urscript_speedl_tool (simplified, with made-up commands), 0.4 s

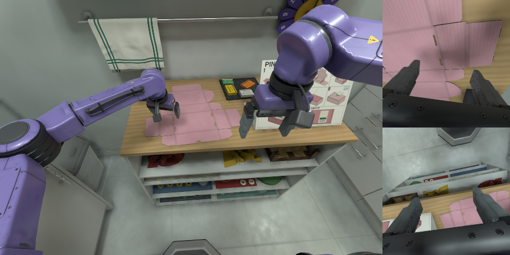R 181 313 257, 0 100 0, -100 0 -5, 94. L -108 499 507, 7 95 31, -98 2 18, 94. Base. Camera 1440, 0 76 65, 100 0 0

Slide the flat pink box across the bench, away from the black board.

right: speedl(in_tool([0.000, 0.000, 0.000, 0.00, 0.00, 0.00]), a=5)
right: rq_move(0)
left: speedl(in_tool([-0.014, 0.028, 0.008, -0.01, -0.08, -0.08]), a=5)
left: rq_move(0)
set_base([0.000, 0.000, 0.000])
